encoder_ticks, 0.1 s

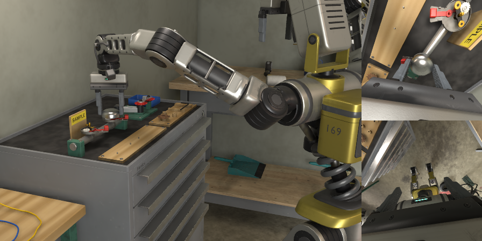R joints 157 18 -104 85 -27 104 -112, 276 -42 299, 0 0 -100, 0 -100 0, 110. L joints -41 135 25 65 131 -84 143, 492 450 78, 0 -1 -100, 57 82 -1, 56. Torso joints 360. Base. Camera -708 1017 453, 78 -55 -30, -57 -82 1
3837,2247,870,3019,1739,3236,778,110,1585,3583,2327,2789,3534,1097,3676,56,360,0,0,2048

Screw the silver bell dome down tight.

3837,2247,870,3019,1739,3236,778,110,1573,3571,2358,2784,3511,1083,3496,46,360,0,0,2048
